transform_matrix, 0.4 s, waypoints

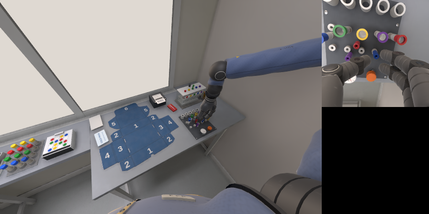R 580 -392 79, 6 -11 -99, 39 -91 12, 16, tips 0 -20 177, 15 19 178, -15 19 178. Base. Camera 136 -19 669, 70 -10 -70, -14 -99 0
matrix: 0.917 0.394 0.055 0.580 0.398 -0.911 -0.111 -0.392 0.006 0.124 -0.992 0.079; gripper: 0.016; thumb: 0.000 -0.020 0.177; index: 0.015 0.019 0.178; middle: -0.015 0.019 0.178
base: 0.000 0.000 0.000

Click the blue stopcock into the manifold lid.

matrix: 0.917 0.394 0.054 0.582 0.398 -0.911 -0.110 -0.393 0.005 0.123 -0.992 0.053; gripper: 0.017; thumb: 0.000 -0.021 0.178; index: 0.015 0.018 0.178
